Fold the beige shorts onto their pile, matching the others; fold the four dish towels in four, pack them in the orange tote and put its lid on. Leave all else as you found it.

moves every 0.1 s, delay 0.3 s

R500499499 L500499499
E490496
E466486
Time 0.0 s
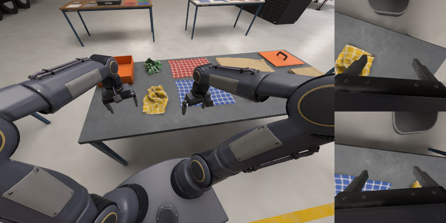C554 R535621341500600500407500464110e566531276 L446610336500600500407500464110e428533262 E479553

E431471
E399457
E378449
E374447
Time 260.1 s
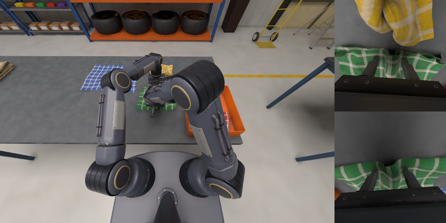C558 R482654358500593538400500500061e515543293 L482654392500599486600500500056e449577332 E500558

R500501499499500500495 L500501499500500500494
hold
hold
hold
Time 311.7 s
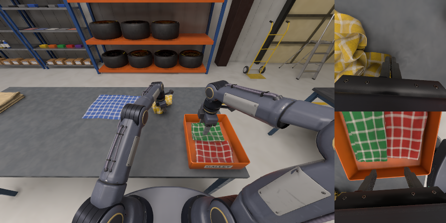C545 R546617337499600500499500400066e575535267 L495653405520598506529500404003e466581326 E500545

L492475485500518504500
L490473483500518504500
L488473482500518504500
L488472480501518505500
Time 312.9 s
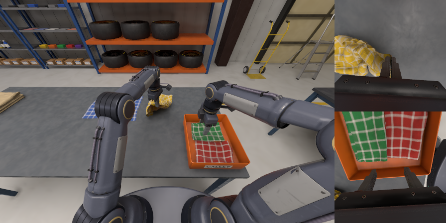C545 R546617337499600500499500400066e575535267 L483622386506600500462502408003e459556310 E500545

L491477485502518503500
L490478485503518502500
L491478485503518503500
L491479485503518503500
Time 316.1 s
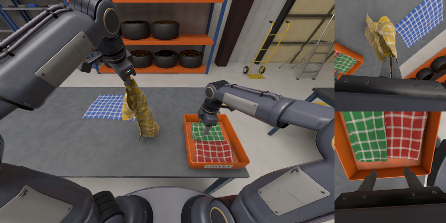C545 R547617337499600500499500400066e575536268 L459556348495591541437465570003e428533261 E500545

L497482494505515508500
L498482495505516507500
L497482495505516507500
L497482495505516507500
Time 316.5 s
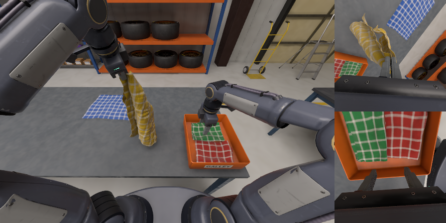C545 R547617337499600500499500400066e575536268 L458549346496587548458454579003e425533257 E500545

L498483496505515507500
L499488497503510505500
hold
hold
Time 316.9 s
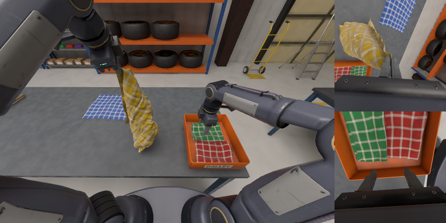C545 R547617337499600500499500400066e575536268 L457542345499583555482446582003e423533255 E500545

hold
E501500
E513500
E531500
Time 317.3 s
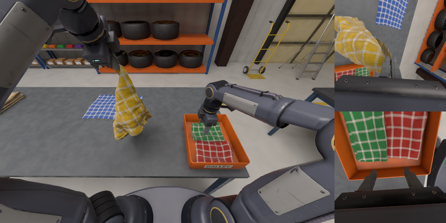C545 R547617337499600500499500400066e575536268 L456539344500582557492443582003e423534254 E500545

E543500
E538500
hold
hold
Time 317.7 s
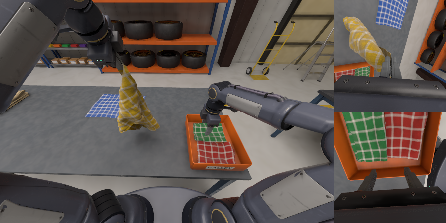C545 R551617335499600500495500400066e577536265 L461539346502582557495443582003e424534258 E502545

hold
hold
hold
hold
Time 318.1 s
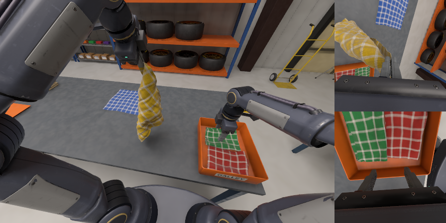C545 R564617328499600500482500402066e581536254 L477539350510582556505443582003e429534267 E510545

hold
hold
hold
hold
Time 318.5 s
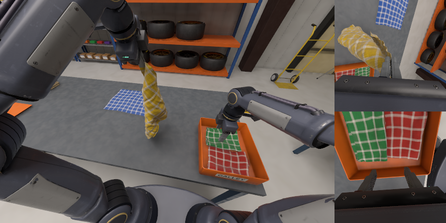C545 R565617327499600500482500402066e581536254 L477539350510582556506443582003e429534267 E510545

hold
hold
hold
hold
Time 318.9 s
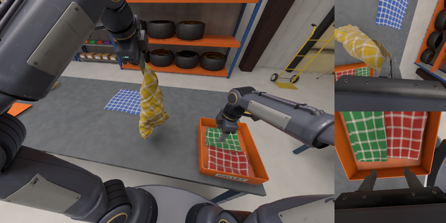C545 R565617327499600500482500402066e581536254 L477539350510582556506443582003e429534267 E510545

hold
hold
hold
hold
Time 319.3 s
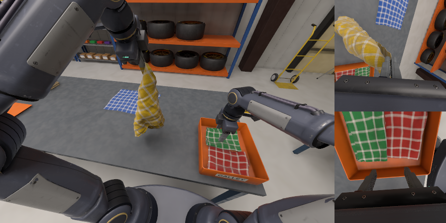C545 R565617327499600500482500402066e581536254 L477539350510582556506443582003e429534267 E510545

hold
hold
hold
hold
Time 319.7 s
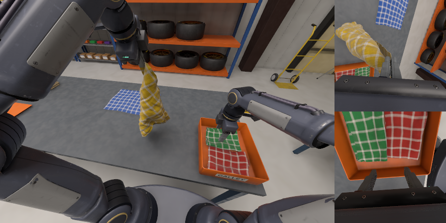C545 R565617327499600500482500402066e581536254 L477539350510582556506443582003e429534267 E510545

hold
hold
hold
hold
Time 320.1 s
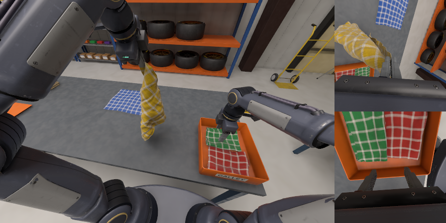C545 R565617327499600500482500402066e581536254 L477539350510582556506443582003e429534267 E510545

hold
hold
hold
hold
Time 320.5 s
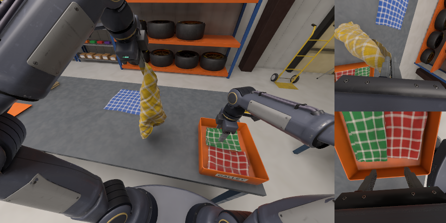C545 R565617327499600500482500402066e581536254 L477539350510582556506443582003e429534267 E510545

hold
hold
hold
hold
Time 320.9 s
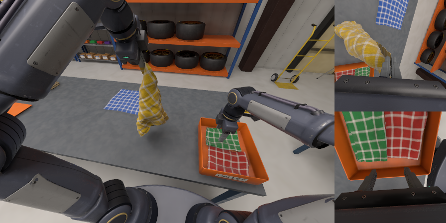C545 R565617327499600500482500402066e581536254 L477539350510582556506443582003e429534267 E510545

hold
hold
hold
hold
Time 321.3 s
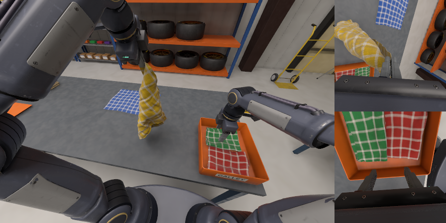C545 R565617327499600500482500402066e581536254 L477539350510582556506443582003e429534267 E510545

hold
hold
hold
hold
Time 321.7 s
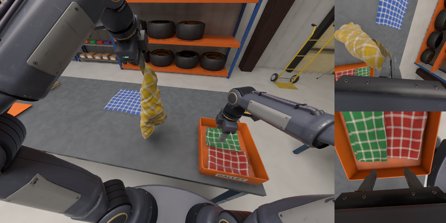C545 R565617327499600500482500402066e581536254 L477539350510582556506443582003e429534267 E510545

hold
hold
hold
hold
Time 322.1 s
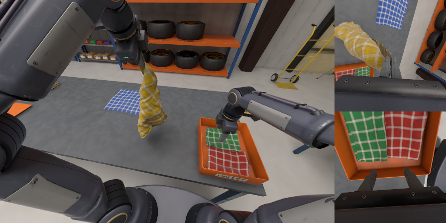C545 R565617327499600500482500402066e581536254 L477539350510582556506443582003e429534267 E510545

hold
hold
R492498503501500507511
R485496508503500515500
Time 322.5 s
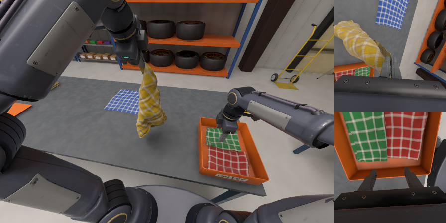C545 R565617327499600500482500402066e581536254 L477539350510582556506443582003e429534267 E510545

R482495511504500519500
R482494511504500519500
R482494510503500519500
R482494510503500519500
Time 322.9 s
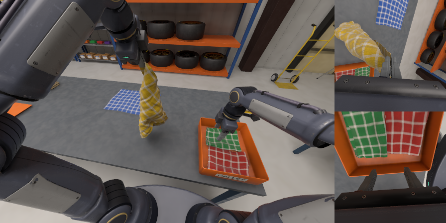C545 R562617329490599502482500402066e582536254 L477539350510582556506443582003e429534267 E510545

R482494511504500520500
R482493511504500519500
R483493510504500519500
R483492510504500519500
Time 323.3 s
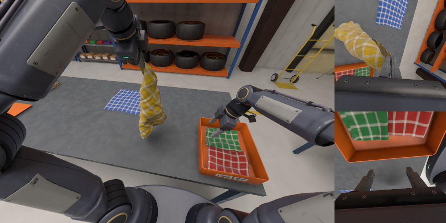C545 R555614334463593507482500402077e584537255 L477539350510582556506443582003e429534267 E510545

R483493510504500519500
R483492510503500519500
R483492510503500520500
R483491510504500520500
